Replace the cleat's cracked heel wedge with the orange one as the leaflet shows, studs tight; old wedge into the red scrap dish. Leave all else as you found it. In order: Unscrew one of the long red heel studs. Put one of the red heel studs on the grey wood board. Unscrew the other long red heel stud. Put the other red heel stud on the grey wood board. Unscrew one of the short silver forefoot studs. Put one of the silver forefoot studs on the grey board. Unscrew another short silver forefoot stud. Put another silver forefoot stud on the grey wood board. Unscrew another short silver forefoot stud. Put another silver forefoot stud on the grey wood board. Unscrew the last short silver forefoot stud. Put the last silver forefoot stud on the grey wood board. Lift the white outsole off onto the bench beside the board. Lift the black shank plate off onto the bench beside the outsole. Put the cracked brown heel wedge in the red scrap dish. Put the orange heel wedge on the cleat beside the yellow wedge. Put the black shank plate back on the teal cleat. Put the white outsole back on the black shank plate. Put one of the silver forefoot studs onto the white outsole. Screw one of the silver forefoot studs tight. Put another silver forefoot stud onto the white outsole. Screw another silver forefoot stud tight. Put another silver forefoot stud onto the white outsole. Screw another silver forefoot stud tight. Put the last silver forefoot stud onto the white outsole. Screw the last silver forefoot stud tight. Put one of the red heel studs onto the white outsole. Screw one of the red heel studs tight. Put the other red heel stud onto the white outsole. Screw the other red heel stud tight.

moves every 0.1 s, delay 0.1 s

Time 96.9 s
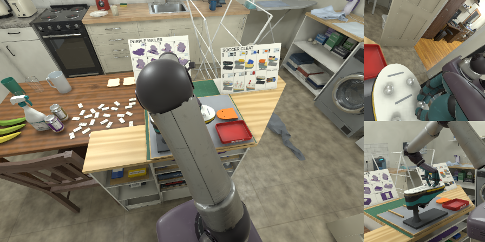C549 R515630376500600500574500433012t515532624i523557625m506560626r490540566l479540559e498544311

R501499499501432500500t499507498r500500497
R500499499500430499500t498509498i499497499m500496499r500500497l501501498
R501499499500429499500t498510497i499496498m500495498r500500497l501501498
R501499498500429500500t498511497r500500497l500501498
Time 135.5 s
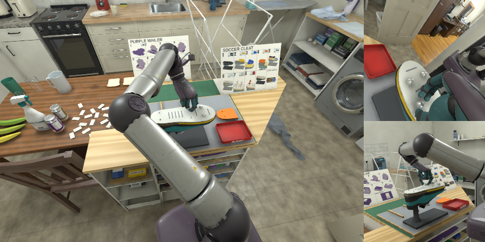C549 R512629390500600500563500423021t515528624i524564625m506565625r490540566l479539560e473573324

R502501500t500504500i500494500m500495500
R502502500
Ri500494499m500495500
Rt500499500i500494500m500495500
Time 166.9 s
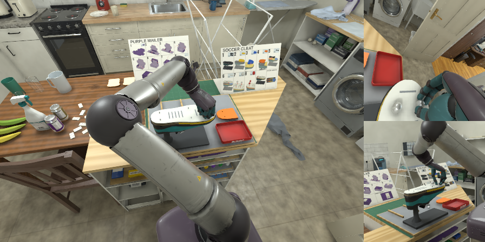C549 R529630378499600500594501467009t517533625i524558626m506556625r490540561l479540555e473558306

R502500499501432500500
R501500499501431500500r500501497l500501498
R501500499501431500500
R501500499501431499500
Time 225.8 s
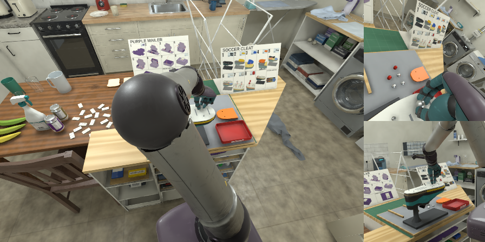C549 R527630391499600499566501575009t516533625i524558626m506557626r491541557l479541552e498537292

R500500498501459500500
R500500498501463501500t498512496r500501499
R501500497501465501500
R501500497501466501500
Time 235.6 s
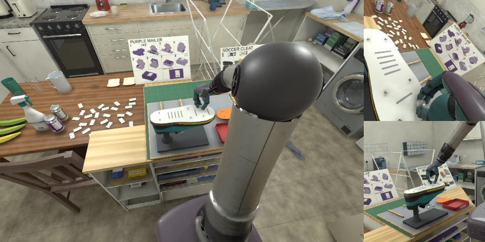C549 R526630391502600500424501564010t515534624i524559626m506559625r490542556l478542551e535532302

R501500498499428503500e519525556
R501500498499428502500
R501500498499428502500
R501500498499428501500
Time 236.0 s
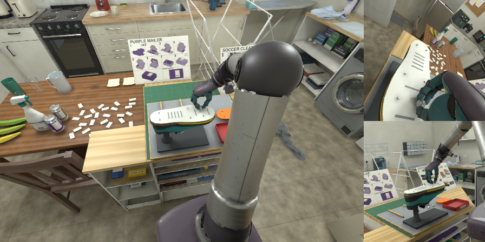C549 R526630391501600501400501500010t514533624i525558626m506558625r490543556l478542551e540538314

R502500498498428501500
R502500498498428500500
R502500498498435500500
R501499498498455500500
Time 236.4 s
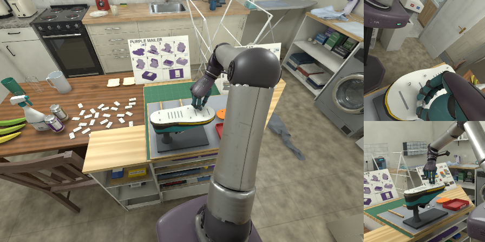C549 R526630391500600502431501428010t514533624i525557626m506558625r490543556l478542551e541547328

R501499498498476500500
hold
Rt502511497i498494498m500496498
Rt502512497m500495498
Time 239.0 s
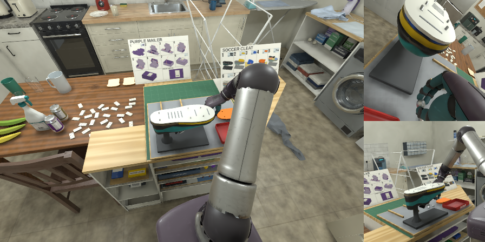C549 R544667406499600499400499498010t515533624i524558626m506558625r490543556l478541551e553564342

R500531498
R500518499t502509498i498494498m500496498
R499509499t502508498
hold
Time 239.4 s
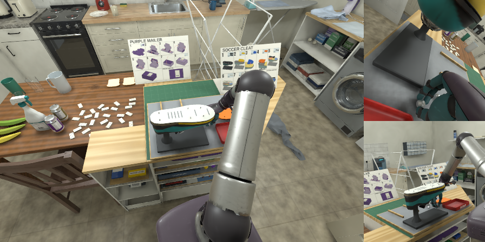C549 R544680406499600499400499498010t515533624i524558626m506558625r490543556l478541551e555571346

Ri499494498m500497499l501500501
Rt501510497
Rt501512497i499493498
Rt500508498i499495499
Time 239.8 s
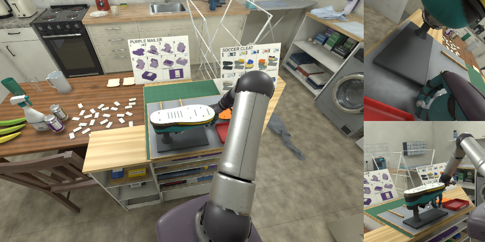C549 R543681406499600500400499498010t515532625i524558626m506558625r490543556l478541551e555572347

Rt500502500i499499500m500499500
Rt500498500i500502500m500501500
R500500499t500496500i500504500m500504500
Rt500493499i500508499m500507499r500499501
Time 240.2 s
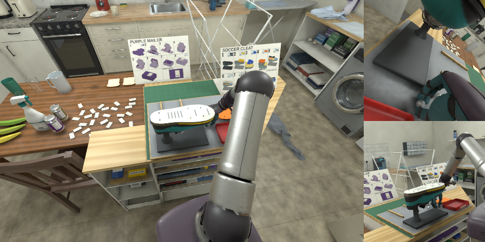C549 R543681406499600500400499498013t515532625i524559626m506559626r490543556l478541551e555572347

Rt500480499i500520499m500521499r500498503l500499504
Rt500465498i499533498m500529500r500499503l500499503
Rt500452495i500537499m500535500r500498506l501497504
Rt501455490i500541497m500528500l501499504
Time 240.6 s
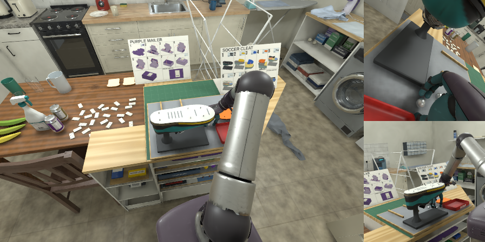C549 R544681406500600500400500498057t515507624i524575625m506583625r490542559l478540554e555572347

Rt504469490i499538494r500500504
Rt502485492i499535490r500500503l500500503
Rt501496497i498536487
Rt499499499i499537485r500500502
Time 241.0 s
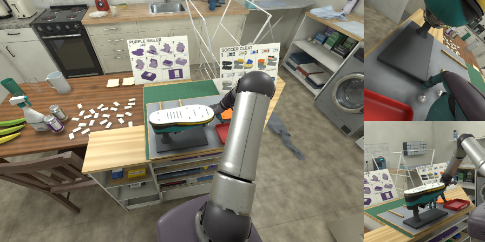C549 R545681406500600500400500498096t517473617i523588628m507605625r490541564l479539558e554572347

Rt501505503i499538484r500500501l500500501
R488497499t500511506i499540482
R488490499t499514507i499542481
R487479499500501501500t499512505i499543479
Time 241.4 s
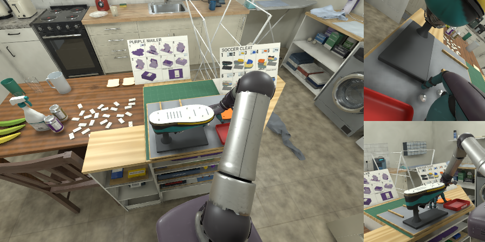C549 R546681406500600500400500498096t517475617i523589628m507606625r490541566l479539560e554572347

R487461499500503502500t499508503i500544478
R487442499500504502500
R488426497500507503500i503536482e488462474
R499418498500510501500i502488507
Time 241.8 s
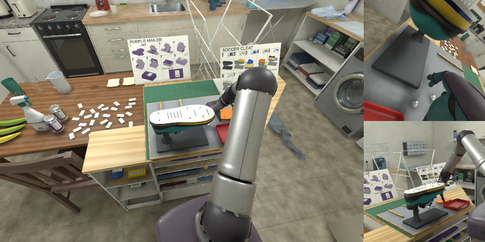C549 R543671406500600500400500500096t515487623i521625614m506606625r490540566l479539560e553566343

R500413498500512501500i502479512
R494412494500516500500i501480511
R482416487500525500500
R467425477499535500500i500498501
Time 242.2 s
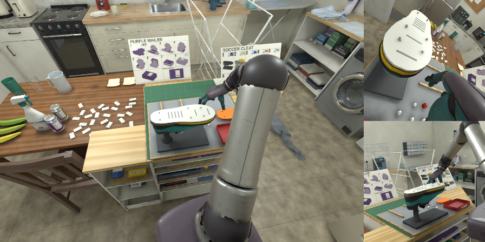C549 R543644406500600500401500512096t515488623i523608623m506606625r490540566l479539560e549552332

R451443466499546500500
R440462459500553500500
R439480457500553500500
R443492459500549500500
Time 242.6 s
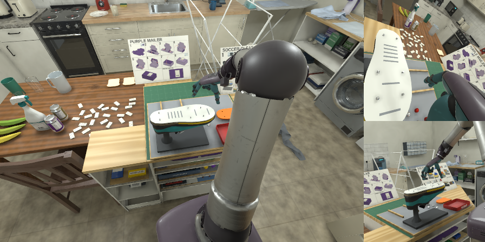C549 R529624398500600499416501555096t515488623i523606624m506606625r490540566l479539560e537535308

R451498465501542501500
R460500472501535501500
R467500477501530501500
R474503483502525501500
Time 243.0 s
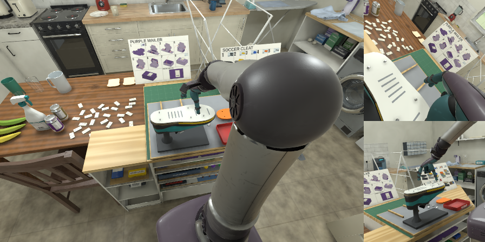C549 R511622385500600499457501590096t515488623i523606624m506606625r490540566l479539560e530529283

R482509489503521501500
R490511494503516501500
R496508497
hold
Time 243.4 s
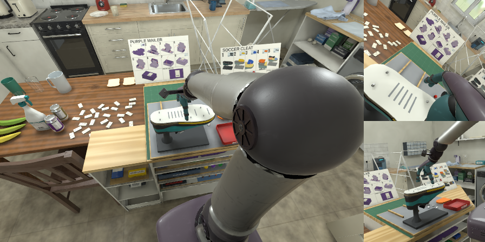C549 R506625382500600501477498597096t515488623i523606624m506606625r490540566l479539560e530528280

hold
hold
R501500499
R501501499
R501505499
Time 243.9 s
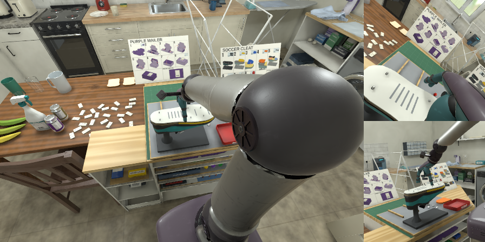C549 R505626381499600502481498598096t515488623i523606624m506606625r490540566l479539560e530528280

R501510499
R501515499
R500517499
R500516499
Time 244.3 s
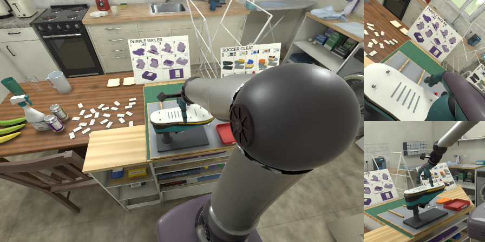C549 R505628381499600502481498598096t515488623i523606624m506606625r490540566l479539560e530528282

R500513500
hold
hold
R501501499
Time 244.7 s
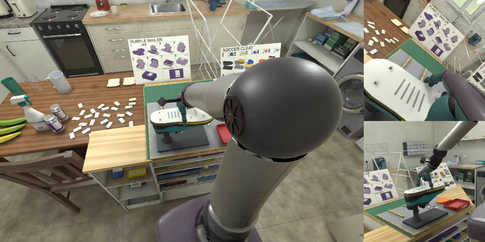C549 R505633381499600502481498598096t515488623i523606624m506606625r490540566l479539560e529529285

hold
hold
Rt500510501i500489501m500489500
Ri500488501m500488500
Rt500509501i500494500m500495500
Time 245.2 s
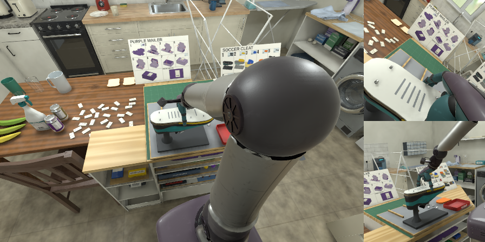C549 R505633381499600502481498598091t515494624i523599625m507601625r490540566l479539560e528529285

R501500498500499500500t500506501
Rt500517502i500493502m500492501r500500498l500501498
Rt500528502i499486503m500486501r500500497l501500497
Rt500532501i499482503m500482500l501501497
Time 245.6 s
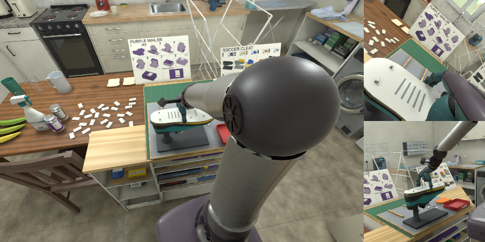C549 R505633381499600502480498598090t516496624i524600625m507602625r490541565l478539559e529529285

Rt500532500i499482502m500482500r500500497l501501497
Rr500500497
Rl500500498
Rr499500497l500500498
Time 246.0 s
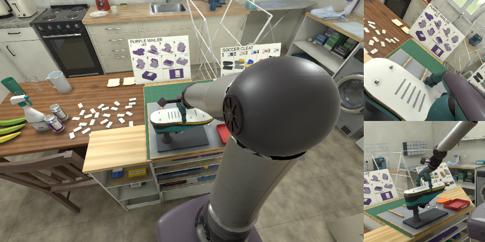C549 R505633381499600502480498598088t516497625i523599625m507601625r491541561l479540555e529529285

hold
Rt499531500r500501497l500501498
hold
hold
Rr499501498l500501498
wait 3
R500500500
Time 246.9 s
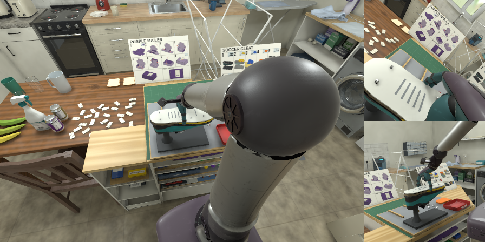C549 R505633381500600502480498598088t516497625i523599625m507601625r490542556l478542551e529529285

hold
R501500499
Rt498531500r500501500
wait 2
R500498499
R500497500
hold
R501498499501499501500
hold
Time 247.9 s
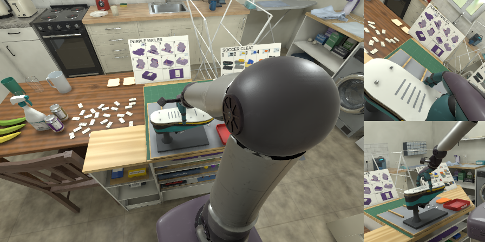C549 R505633381500600502481498598088t515497625i523599625m507601625r490543556l478542551e529529285

hold
R501499499500499500500
hold
hold
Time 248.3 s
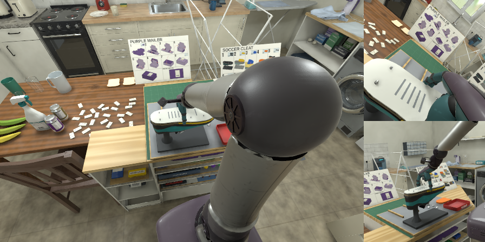C549 R505633381499600503480497598088t515497625i523599625m507601625r490543556l478542551e529529285

hold
R500499498
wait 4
R501499499
hold
hold
hold
R500499499
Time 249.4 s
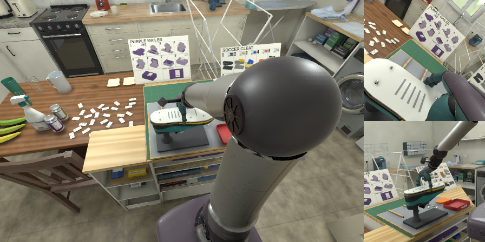C549 R505633381499600502480497598088t515497625i523599625m506601625r490543556l478542551e529529285

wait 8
R500498498
hold
hold
Rt498530500i500482502m500482500
hold
hold
R500499499
R500499500
R500499499
hold
hold
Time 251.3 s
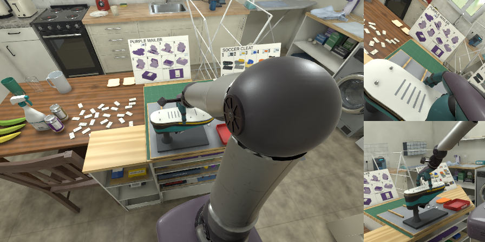C549 R505633381499600502480497598088t515497625i524599625m506601625r490543556l478542551e529529285

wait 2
R500497499
R500491499e498492499
R500485499e498486499
R501483498e499483500
R501488498e500487500
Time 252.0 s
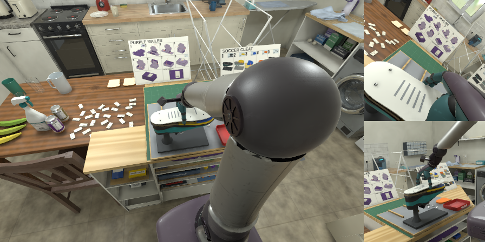C549 R505632382499600502480497598088t515497625i524599625m506601625r490543556l478542551e528530284

hold
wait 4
R501499499
R501500499
R501502499e500503499
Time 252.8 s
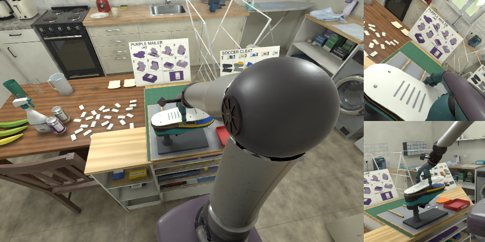C549 R505633381499600502480497598088t515497625i524599625m507600626r490543556l478542551e528529285

R501503498e500505499
R501504498e501506499
R501504498t500530500i499481502m500484500e501506499
R501505499e501506500
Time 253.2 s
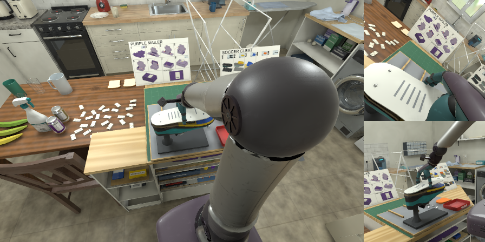C549 R505633381499600502480497598088t515497625i524599625m507600626r490543556l478542551e528529284

R500505499e500506500
R500505499e500506500
R501504498e500505499
R501504498e500505499
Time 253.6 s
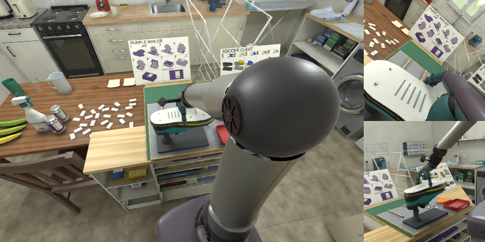C549 R505633381499600502480497598088t515497625i524599625m507600626r490543556l478542551e528529285

R501503498e500504499
R501503499e500503500
hold
hold
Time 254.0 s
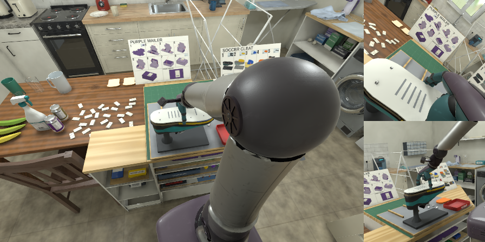C549 R505633381499600502480497598088t515497625i524599625m507600626r490543556l478542551e528529284

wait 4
R501500500
hold
R500500500
hold
R499499500
R499499499t501531500
hold
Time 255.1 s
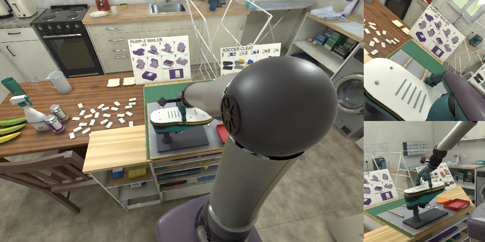C549 R504633382499600502480498598087t515496624i524598625m507599626r490543556l478542551e528529285

R499500498
hold
R500499497500500500500
R501499497
hold
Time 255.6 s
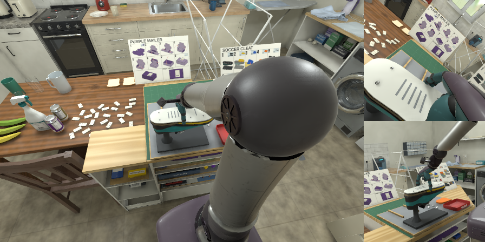C549 R504633381499600502480497598087t515496624i524598625m506599626r490543556l478542551e528529285

R502500498
hold
R502500499
R501500499
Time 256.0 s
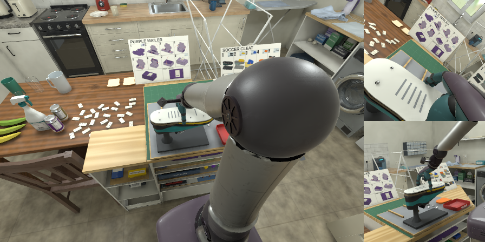C549 R504633381499600502480497598087t515497624i524598625m507599626r490543556l478542551e528529284

R500501499
R500501499
R500502499
R501502499
hold
